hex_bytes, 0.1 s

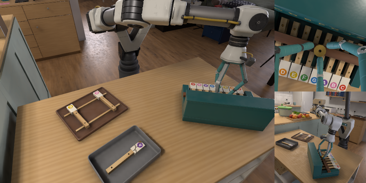R 346 462 522, -3 98 -19, -93 4 36, 33, tips 0 -23 199, 20 11 199, -20 11 199. Base. Camera 536, 0 65 76, 100 0 0

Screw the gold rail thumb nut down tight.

8057FE8008007FF531D01800800800800800800800800800800800800
